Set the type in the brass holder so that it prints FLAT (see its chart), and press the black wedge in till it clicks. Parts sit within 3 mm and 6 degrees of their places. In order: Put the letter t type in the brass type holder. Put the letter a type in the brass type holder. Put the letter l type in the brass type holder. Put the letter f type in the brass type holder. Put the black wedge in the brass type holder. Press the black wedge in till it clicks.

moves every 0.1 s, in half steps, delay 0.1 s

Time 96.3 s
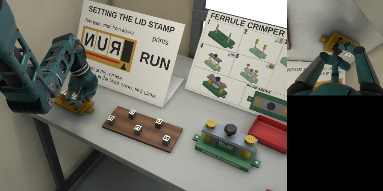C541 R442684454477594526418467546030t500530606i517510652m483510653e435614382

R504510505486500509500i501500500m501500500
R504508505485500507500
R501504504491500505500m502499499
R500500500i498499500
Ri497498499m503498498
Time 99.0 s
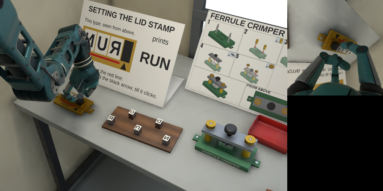C541 R441681455472594517420467550032t500530606i519511653m481511653e436611389

Ri493496501m507496501
Ri492495500m508495500
Ri491495499m509495499
hold
hold
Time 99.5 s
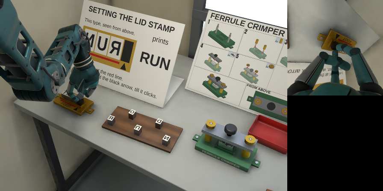C541 R441681455472594517420467550016t500530607i509505653m492505653e436611389

hold
hold
R502504499
R502508499t500499498
R500512500t500499497
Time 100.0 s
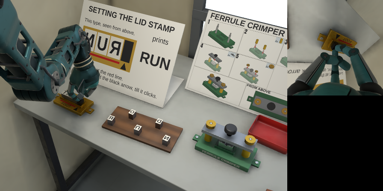C541 R441681455472594517420467549015t500530606i508505653m492504653e436611389

R500518500i499499499m501500499
R500522500i498499499m501499498
R500526500
R500526500t500500501i496498499
Rt500500502m502499500
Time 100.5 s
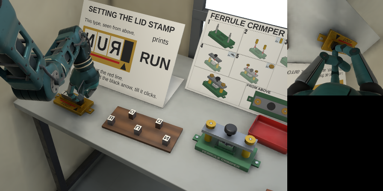C541 R441682455471594518420466549015t500529604i508505652m492505651e436610390

Ri494497500m503498501
R500522500
R502502499t500501501i499499501m501500501
R502484499t500500498
R500480500i499499500
Ri499500499
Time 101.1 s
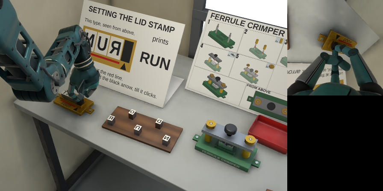C541 R442680455472594517420467550014t500529605i507504653m492504653e436611388

hold
Ri500500499
R501494502t500491523i501501499m499501499
R506474511t500463545i506503499m494503499
R509452516t500458541i510506500m489506500
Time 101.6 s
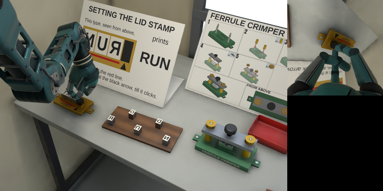C541 R441678455472594517420467550012t500525617i508505652m492505652e436611389

R513446521t500455525i514508500m486508500
R514454523t500473509i512507500m488507500
R514470525t500485503
R512486519t500494501
R508496512
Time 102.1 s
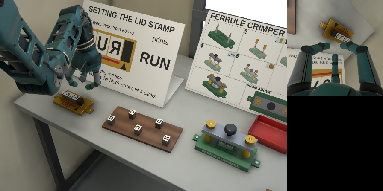C541 R445667460472594517420467550037t500474652i523513652m477513652e438608394

hold
hold
hold
hold
hold
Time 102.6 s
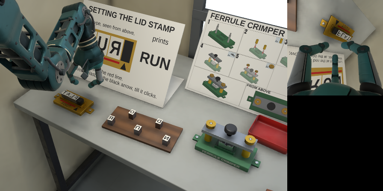C541 R445667461472594517420467550039t500472652i524514652m476514652e438608395

hold
hold
hold
hold
hold
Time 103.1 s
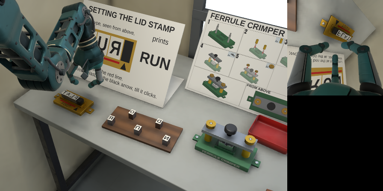C541 R445667461472594517420467550039t500472652i524514652m476514652e438608395

hold
hold
hold
hold
hold
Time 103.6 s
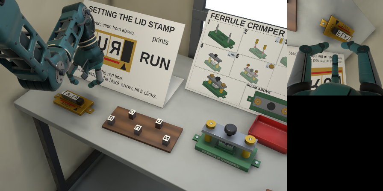C541 R445667461472594517420467550039t500472652i524514652m476514652e438608395

done
